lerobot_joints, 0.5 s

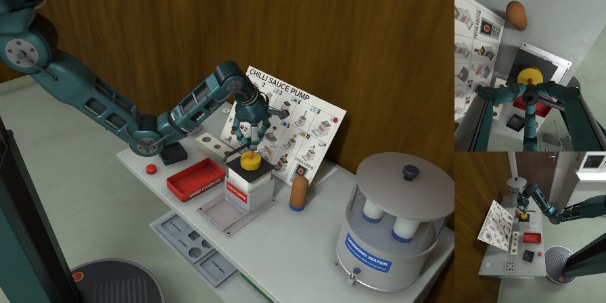R joints 4 33 99 16 -93 160, 585 -7 230, 4 -1 -100, -93 -37 -3, 18, tips 0 -17 150, 15 9 150, -16 9 150. Torso joints 701. Base. Camera 310 -855 907, 18 76 -62, 97 -23 1
{"j1.pos": 4.0, "j2.pos": 32.9, "j3.pos": 99.4, "j4.pos": 15.7, "j5.pos": -93.1, "j6.pos": 160.4, "grip.pos": 12, "thumb_x.pos": 0.0, "thumb_y.pos": -16.8, "thumb_z.pos": 150.2, "index_x.pos": 14.9, "index_y.pos": 8.6, "index_z.pos": 149.9, "middle_x.pos": -15.6, "middle_y.pos": 9.0, "middle_z.pos": 150.4, "t1.pos": 701.0, "forward.pos": 0.0, "left.pos": 0.0, "turn_left.pos": 0.0}

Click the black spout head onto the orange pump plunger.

{"j1.pos": 4.0, "j2.pos": 33.9, "j3.pos": 100.4, "j4.pos": 15.7, "j5.pos": -94.9, "j6.pos": 160.9, "grip.pos": 19, "thumb_x.pos": 0.0, "thumb_y.pos": -25.0, "thumb_z.pos": 151.3, "index_x.pos": 21.8, "index_y.pos": 12.7, "index_z.pos": 150.9, "middle_x.pos": -22.1, "middle_y.pos": 13.2, "middle_z.pos": 151.5, "t1.pos": 701.1, "forward.pos": -0.1, "left.pos": 0.0, "turn_left.pos": 0.0}
